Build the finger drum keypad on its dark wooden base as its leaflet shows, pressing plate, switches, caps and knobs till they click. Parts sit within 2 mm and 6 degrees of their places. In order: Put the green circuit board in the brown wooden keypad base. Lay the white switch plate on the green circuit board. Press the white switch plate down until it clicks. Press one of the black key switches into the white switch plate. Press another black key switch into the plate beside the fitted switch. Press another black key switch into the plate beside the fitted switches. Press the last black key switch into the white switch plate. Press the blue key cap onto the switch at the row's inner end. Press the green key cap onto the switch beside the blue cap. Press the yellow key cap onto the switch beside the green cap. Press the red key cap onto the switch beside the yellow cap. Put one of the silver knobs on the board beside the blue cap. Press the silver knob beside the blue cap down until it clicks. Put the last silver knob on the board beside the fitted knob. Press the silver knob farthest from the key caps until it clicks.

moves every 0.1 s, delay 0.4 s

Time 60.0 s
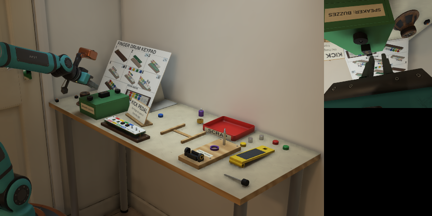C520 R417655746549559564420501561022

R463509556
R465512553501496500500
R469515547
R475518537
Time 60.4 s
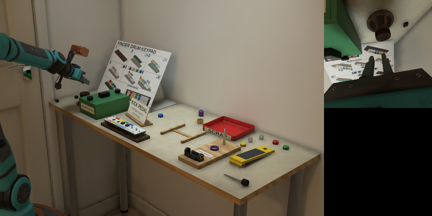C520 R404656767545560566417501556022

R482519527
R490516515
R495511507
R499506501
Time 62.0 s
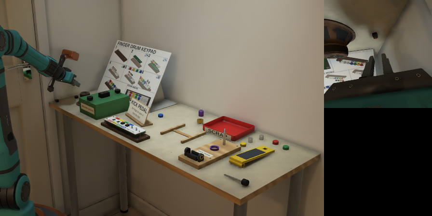C520 R390667788543560568415500553022

R499532499
R499528499
R500522499
R500515499
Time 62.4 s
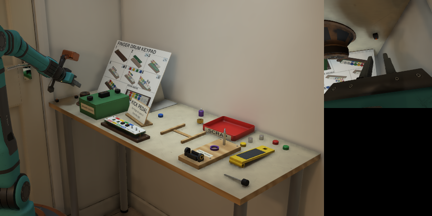C520 R390671788543560568415500553030

R500507499
hold
hold
R500499499
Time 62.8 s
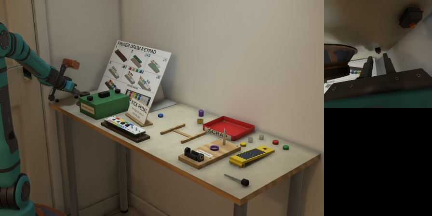C520 R390680789543560568415500553030

hold
R500499499500500501470
hold
hold
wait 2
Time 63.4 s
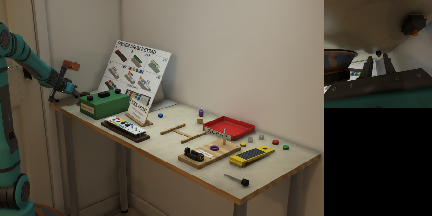C520 R390681788542560568415500553029

hold
R500492498
R501484497
R504472493
R507464486500501500500
R514459475500502500500
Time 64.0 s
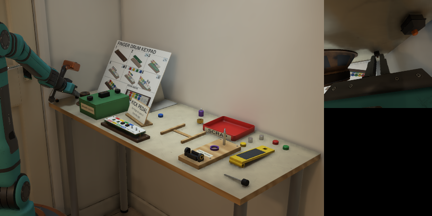C520 R390680788542560568415500553012

R520458463500503499500
R526463454500504499500
R530469448500504500500
R532476446500505500500
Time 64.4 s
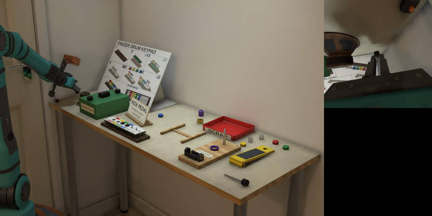C520 R392671786542560568416499554012

R534480445500506500500
R534485444500506500500
R535488443500506500500
R535490442500506500500
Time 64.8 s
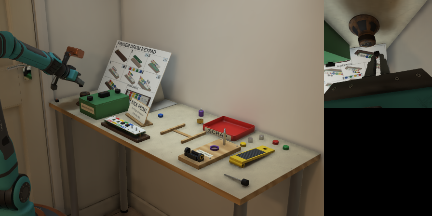C520 R403658767546560566418499557012

R535493442499507499500
R536495442499507499500
R536497443499506499500
R536500443500506500500
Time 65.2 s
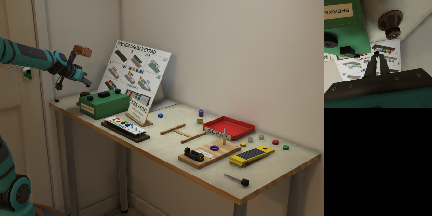C520 R415653747550560563422499563012

R536501442500506500500
R536504442500506500500
R536507442499506500500
R536510443499505500500
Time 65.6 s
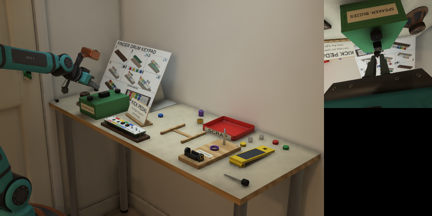C520 R427652727554560559427499568012

R536514444499505500500
R533518448
R530521453500503499500
R523523463
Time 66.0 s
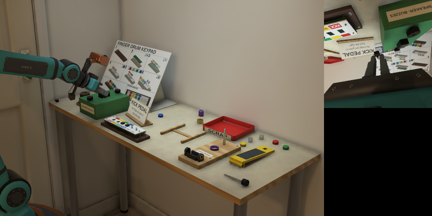C520 R440655707558560555431499573012

R516524473
R509519485499501500500
R505514492
R502507497
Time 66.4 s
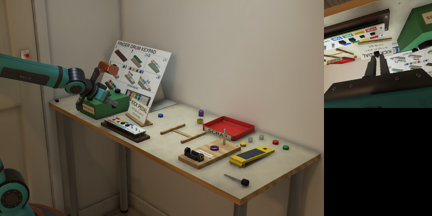C520 R450661690560559554434499575012

hold
hold
hold
hold
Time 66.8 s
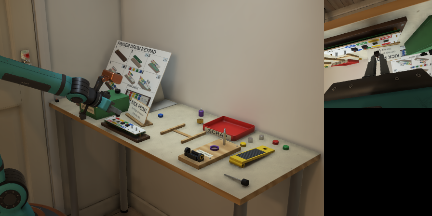C520 R453667686560560553434500575012

hold
R499499500
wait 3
R499505500
R499510500500499500500
R499512499
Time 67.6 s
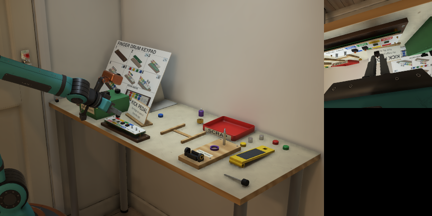C520 R453667686560560553434500575012

R499510499
R499507499
R499506500
R500505500
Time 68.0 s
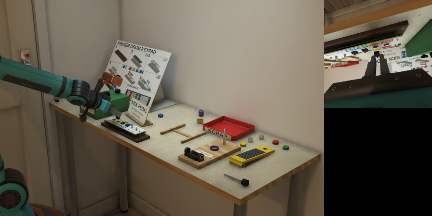C520 R453670687560560553434500575012

R500504500
R500504499
hold
R499504499500500501500
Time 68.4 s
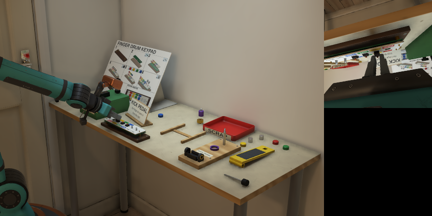C520 R453673687560560553434500575012

hold
hold
R499501499
R500498499
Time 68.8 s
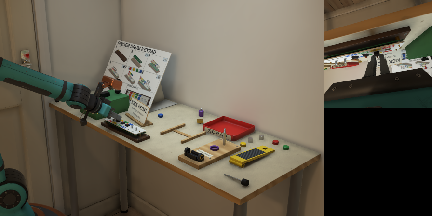C520 R453673687560559554434500575012

R500496500
R501496500
R500498500
R500502500
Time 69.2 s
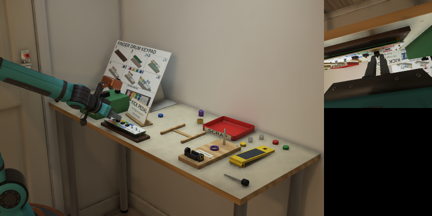C520 R453673687560560554434499575012

R500504499
R500505499
hold
hold
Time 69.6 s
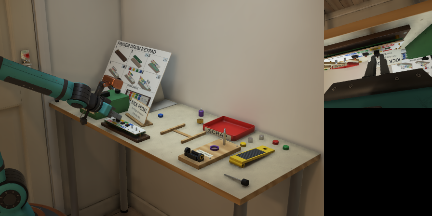C520 R453672687560560553434499575012

hold
hold
R500502500
R500505500
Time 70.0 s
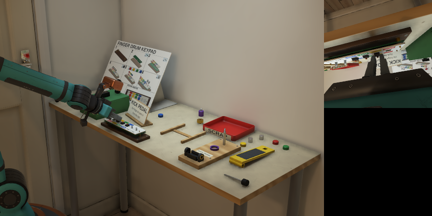C520 R453674687560560553434499575012

R501508501
R501510501
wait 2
R501507501
R500503500
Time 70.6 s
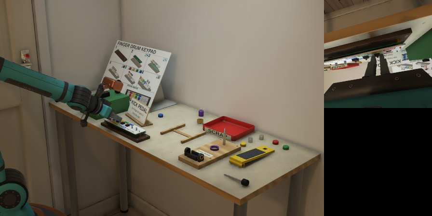C520 R453674687560559554434499575012

R500500500
R499497499
R499496499
hold
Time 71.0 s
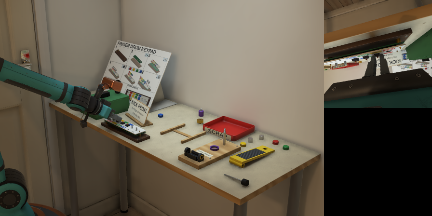C520 R453674687561558554434499575011

hold
hold
R499496499500500499510
hold
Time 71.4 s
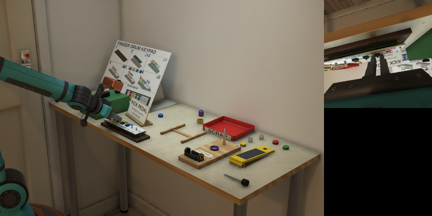C520 R453674687559560553434499575012

hold
hold
hold
hold
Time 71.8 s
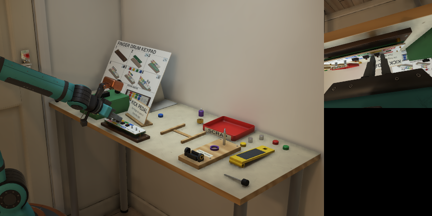C520 R453673687560560553434500575022

R499493500
R498485502
R492475507501498500500
R485470514501495500500
R474469525500489500500
R465472535500484500500
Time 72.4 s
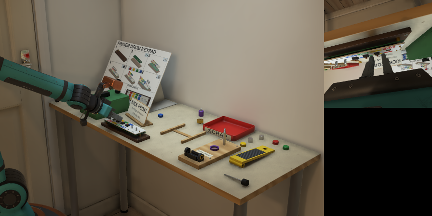C520 R453672687560560553434500575022

R459479541501481500500
R457485542501479499500
R458490541501478499500
R460492539501477500500
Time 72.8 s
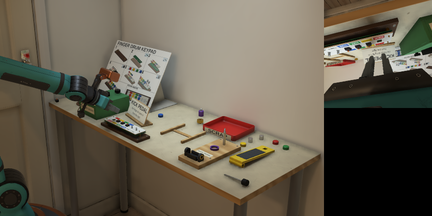C520 R447663693555560558428499569022

R462494538502477500500
R464496536502477500500
R465497535502477500500
R465498534501477501500
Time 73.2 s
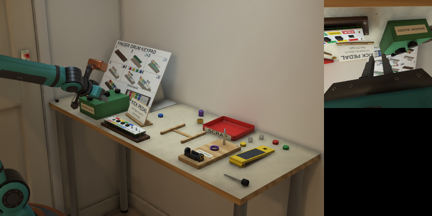C520 R432658708540559570413500549022

R466498534501478501500
R466499533501478500500
R466499533502478500500
R465499533502477500500
